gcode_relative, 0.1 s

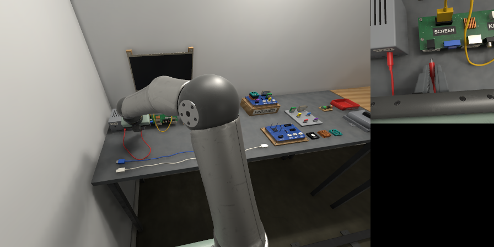R 592 255 53, 51 -1 -86, -1 -100 0, 9. Base. Head -10 40. Camera 16 135 541, 75 -13 -64, -17 -99 0

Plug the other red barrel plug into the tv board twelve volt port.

G91 G1 X0.0 Y0.0 Z0.0 A0.0 B0.0 C0.0 S0.4
